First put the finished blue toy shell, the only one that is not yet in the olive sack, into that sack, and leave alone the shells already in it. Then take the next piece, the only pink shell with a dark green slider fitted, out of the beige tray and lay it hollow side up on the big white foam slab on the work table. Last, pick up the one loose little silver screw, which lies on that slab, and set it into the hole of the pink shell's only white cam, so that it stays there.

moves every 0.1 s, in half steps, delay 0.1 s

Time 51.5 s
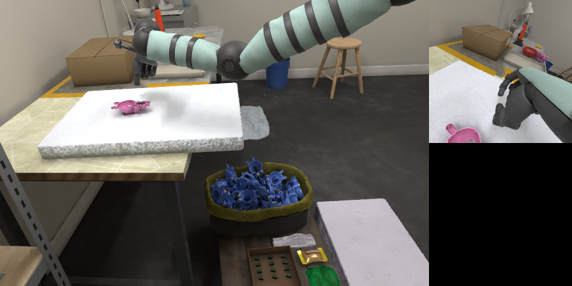C532 R428597512466594499496500600006t515530609i522560610m505543574r489540566l473538559e510561445

R510514527500506500500t500499500r500499500
R508516529t500504500r500500501
R507518527500502500500t500505500r500501500
R509518526t500502499i500498499
R507518524t500502500i500501500
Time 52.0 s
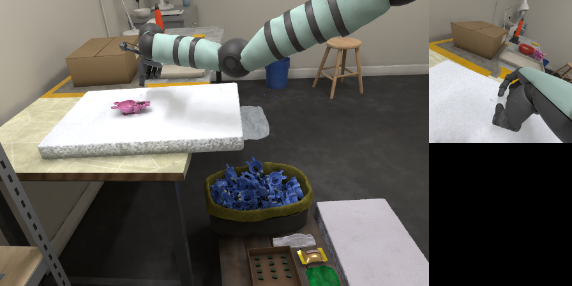C532 R430602520467594500499500600006t516531608i522560610m505543574r489540566l473538559e512562449

R507518524i500501500
R507518524
R506514518
hold
R498500501501502502500
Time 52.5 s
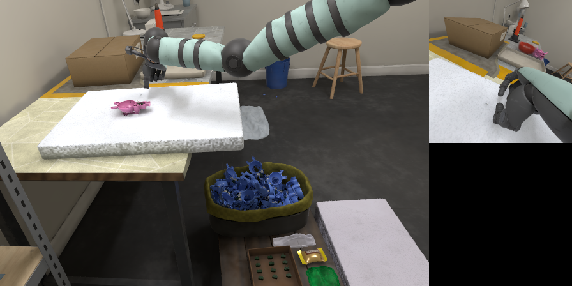C532 R432606525467594500499500600005t516532609i522561610m505543574r489540566l473538559e514563452

hold
R500498500
hold
hold
hold
R493508500
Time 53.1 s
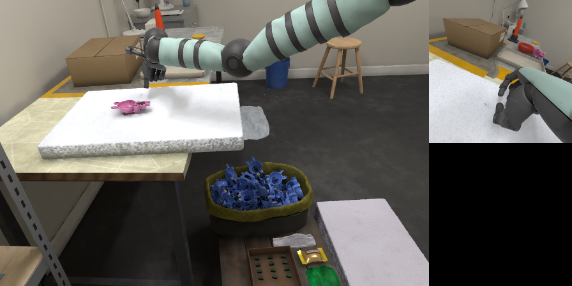C532 R431605525466594501500500600005t516532609i522561610m505543574r489540566l473538559e513563452

R483516500
R480520500
R480520500
R486522500
R490524500
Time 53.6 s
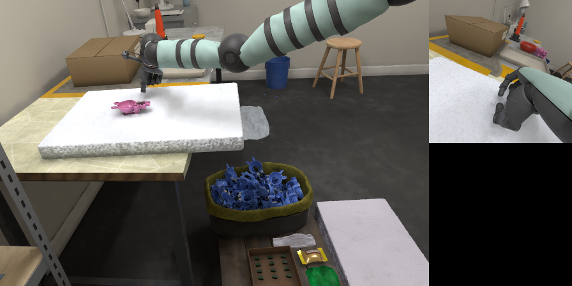C532 R427610525466594501500500600005t516532609i522561610m505543574r489540566l473538559e511558453

R496522501
R498516501
R500510500
hold
hold
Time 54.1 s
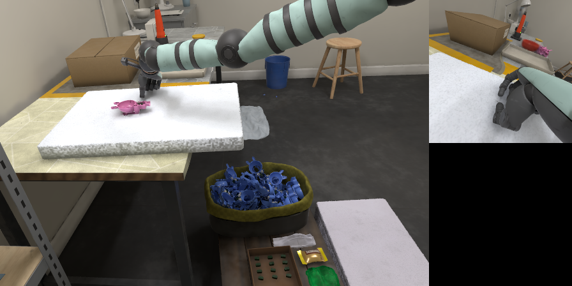C532 R426614525466594501500499600005t516533608i522561610m505543574r489540566l473538559e511557453

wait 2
Rt500503500i500496500
Rt500504500i500495500
Ri500495500
Rt500503501i500495500
Ri499495500
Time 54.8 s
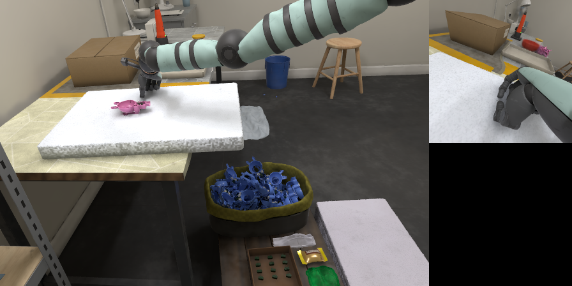C532 R426614525466594501500500600000t516536608i522555610m505543574r489540566l473538559e511557453

Rt499503500i499495499
Rt499503500
Rt499504500i500498500
Rt500500499i500499500
Rt501502499i500496498m500500498r500500498l500500499
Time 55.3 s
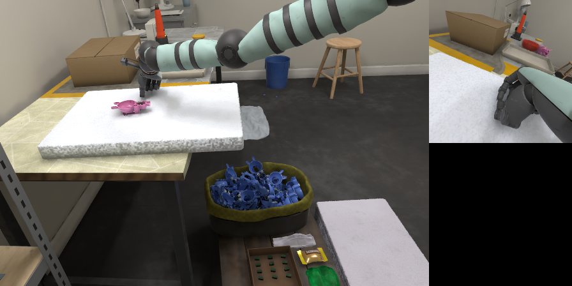C532 R426614525466594501500499600000t516538608i521551610m505543574r489540566l473538559e511557453

Rt501503498i500496497m500500497r500500497l500500497
Ri499495497m500500497
Ri500496498m500500497r500500497
R500498500m500500497r500500497l500500498
R500492500m500500497l500500498
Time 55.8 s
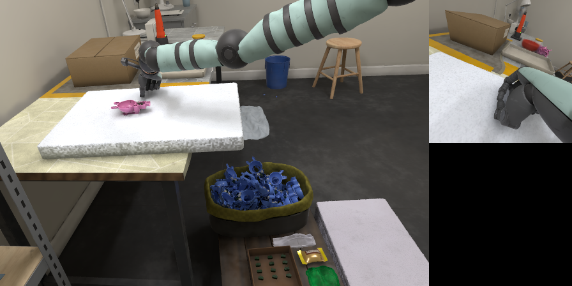C532 R426614525466594500500500600000t516538608i521549609m505543570r489540562l473538556e511557453

R500484500t500503499m500500497r500500497l500500498
R500480500t500502499i500498499r500501498l500501498
R500478500r500501499l500501499
R500478500l500501500
R500484500m500500501r500500501
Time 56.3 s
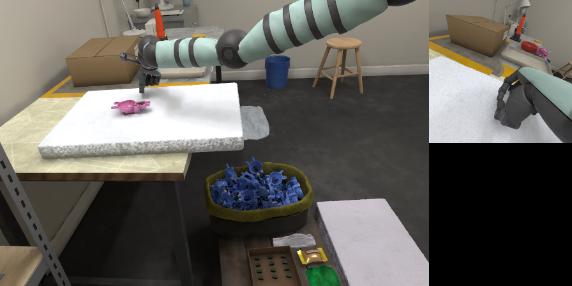C532 R426609525466594501500500600000t516538608i521549609m505543567r488541559l473538554e511557453

R500494500
Rr500500501
Rt500503499i500498499
hold
Ri500497498m500501499r500500499l500500499
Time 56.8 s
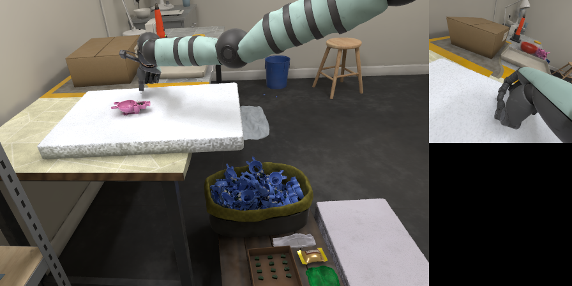C532 R426608525466594501500500600000t515539608i521549609m505543568r488541560l473539554e510557453

Rt501504499m500501498r500501498l500501499
Rt501502500i500498499
R500496500
R500476500500498500500t500500499i500501500m500499502r500499502l500499501
R497454500498496501500t500497500i501507500m500499505r500499505l500499504
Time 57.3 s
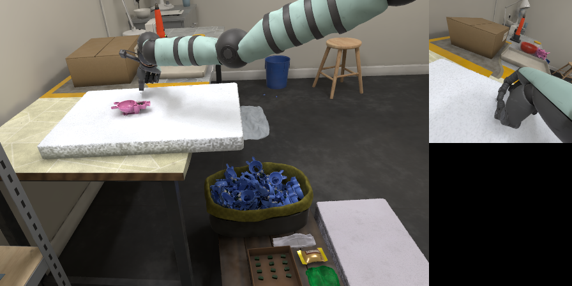C532 R426606525466594500500499600000t516539608i521549609m505544566r488542559l472539553e510557453

R493460497497484500500t500494500i501510500m500499508r500499506l500498506
R492478496498472497500i501509501m500500506r500499505l500499505
R493490490498466497500r500499503
R488490486499464498500t500498500r500499502
R486490480500464500500i500501500
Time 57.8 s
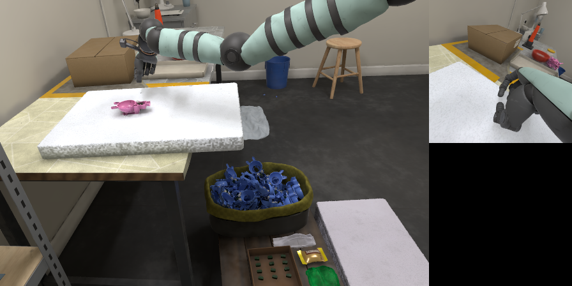C532 R424599523469595490475502597004t516533608i522560610m505544574r489540566l473538559e514561456

R489486474503464500500
R490484465503464500500
R488484459503466500500
R488484452504466499500
R487484443506464498500
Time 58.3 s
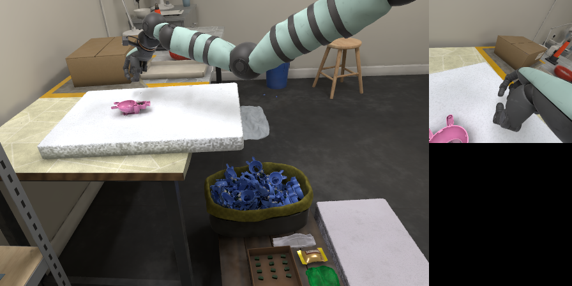C532 R420595512474595484444498583005t515532608i522560610m505544574r489540566l473538559e520568457

R489486437507464500500
R488488432507466500500
R490494424506466498500
R487494416506464498500
R489496412506464498500
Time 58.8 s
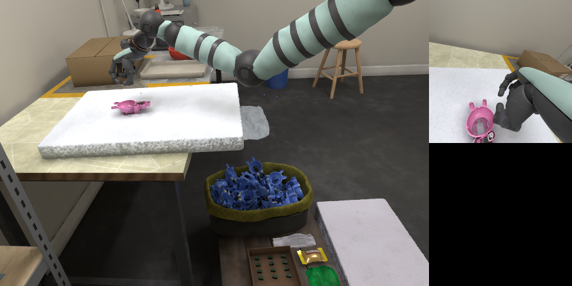C532 R418592492482597485419494559005t515532608i522560610m505544574r489540566l473538559e522571456

R488500408504466499500
R488504403503466498500
R488506400502464496500
R488506400500464497500
R488506400499464496500
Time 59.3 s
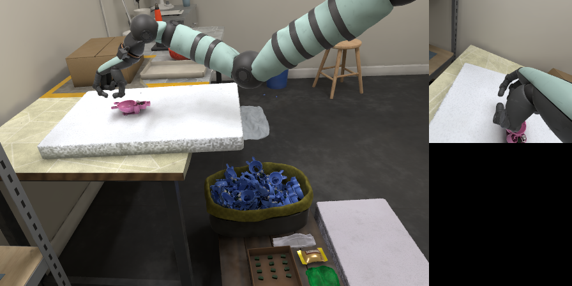C532 R416593466489598485404494528005t515532608i522560610m505544574r489540566l473538559e519571452

R488506400499464496500
R487506399499464496500
R488506400498464494500
R488504400497464495500
R488502403498464497500
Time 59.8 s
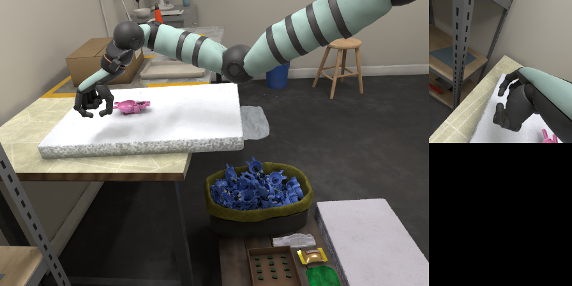C532 R413595438499598482400498494005t515532608i522560610m505544574r489540566l473538559e511563446

R489502402499464496500
R488500403499464498500
R486498404500464500500
R488498408500466500500
R486498412500470500500
